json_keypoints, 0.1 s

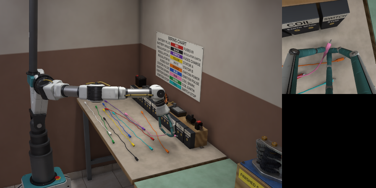R 677 -670 80, 24 -27 -93, -74 -68 0, 4, tips 0 -18 198, 5 1 200, -1 2 199. Base. Camera -322 -2151 997, 44 83 -34, 88 -47 0
{"arm": {"points": [647.7, -638.3, 191.6, 685.8, -662.0, 79.7, 668.0, -678.4, 79.7], "thumb": [0.0, -17.9, 198.0], "index": [5.3, 1.0, 200.1], "middle": [-1.4, 1.7, 198.7]}, "base": [0.0, 0.0, 0.000]}

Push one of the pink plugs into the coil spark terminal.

{"arm": {"points": [646.1, -639.7, 191.7, 694.0, -640.8, 79.7, 674.6, -678.5, 79.7], "thumb": [0.0, -2.9, 193.0], "index": [-20.7, -12.0, 187.1], "middle": [20.6, -11.3, 186.7]}, "base": [-0.2, 0.0, 0.000]}
